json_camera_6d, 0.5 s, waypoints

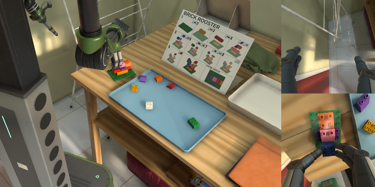R -133 -157 1491, 0 78 62, 48 55 -68, 25, tips 0 -20 145, 12 22 146, -12 22 146. L -492 -378 1545, 12 13 98, 56 81 -18, 126, tips 0 75 145, 12 -74 147, -12 -74 147. Base. Camera 951, 4 -75 -66
{"right": {"position": [-0.133, -0.157, 1.491], "rotation": [0.875, -0.299, 0.381, 0.484, 0.546, -0.684], "gripper": 0.025, "thumb": [0.000, -0.020, 0.145], "index": [0.012, 0.022, 0.146], "middle": [-0.012, 0.022, 0.146]}, "left": {"position": [-0.492, -0.378, 1.545], "rotation": [0.822, -0.569, -0.028, 0.556, 0.812, -0.177], "gripper": 0.126, "thumb": [0.000, 0.075, 0.145], "index": [0.012, -0.074, 0.147], "middle": [-0.012, -0.074, 0.147]}, "base": [0.000, 0.000, 0.000]}

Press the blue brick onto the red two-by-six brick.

{"right": {"position": [-0.130, -0.154, 1.493], "rotation": [0.875, -0.299, 0.380, 0.484, 0.546, -0.684], "gripper": 0.010, "thumb": [0.000, 0.005, 0.134], "index": [0.012, -0.001, 0.137], "middle": [-0.012, -0.001, 0.137]}, "left": {"position": [-0.491, -0.378, 1.545], "rotation": [0.825, -0.564, -0.033, 0.550, 0.815, -0.181], "gripper": 0.126, "thumb": [0.000, 0.075, 0.145], "index": [0.012, -0.074, 0.147], "middle": [-0.012, -0.074, 0.147]}, "base": [0.000, 0.000, 0.000]}
